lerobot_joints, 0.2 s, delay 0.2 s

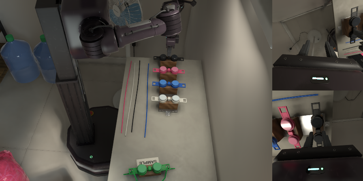R joints 97 -6 -112 75 -70 12 5, 468 83 113, 0 -1 -100, 22 98 -1, 27. L joints 115 40 -124 90 -72 19 104, 538 254 193, 0 -1 -100, -55 -83 1, 47. Torso joints 763. Base. Camera 139 -991 1057, 8 65 -76, 99 -13 -1
{"right_j1.pos": 97.0, "right_j2.pos": -6.1, "right_j3.pos": -112.2, "right_j4.pos": 75.2, "right_j5.pos": -69.5, "right_j6.pos": 11.8, "right_j7.pos": 4.7, "right_grip.pos": 24, "left_j1.pos": 114.6, "left_j2.pos": 40.0, "left_j3.pos": -124.0, "left_j4.pos": 90.2, "left_j5.pos": -72.1, "left_j6.pos": 18.5, "left_j7.pos": 103.9, "left_grip.pos": 43, "t1.pos": 762.9, "forward.pos": 0.0, "left.pos": 0.0, "turn_left.pos": 0.0}

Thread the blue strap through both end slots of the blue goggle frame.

{"right_j1.pos": 97.2, "right_j2.pos": -5.8, "right_j3.pos": -112.0, "right_j4.pos": 76.1, "right_j5.pos": -69.6, "right_j6.pos": 11.4, "right_j7.pos": 5.2, "right_grip.pos": 24, "left_j1.pos": 115.0, "left_j2.pos": 40.4, "left_j3.pos": -123.9, "left_j4.pos": 91.1, "left_j5.pos": -72.2, "left_j6.pos": 18.2, "left_j7.pos": 104.3, "left_grip.pos": 43, "t1.pos": 762.8, "forward.pos": -77.2, "left.pos": -21.7, "turn_left.pos": -0.1}
